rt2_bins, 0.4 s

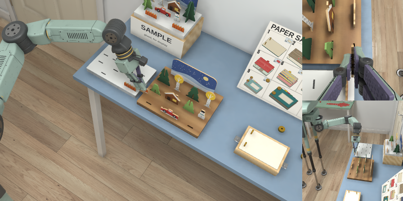R 689 -326 89, -3 -47 -88, -100 7 -1, 3. Base. Camera -33 -696 1201, 51 23 -83, 48 -88 5

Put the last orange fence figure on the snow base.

0 139 203 129 128 128 128 255 128 128 128
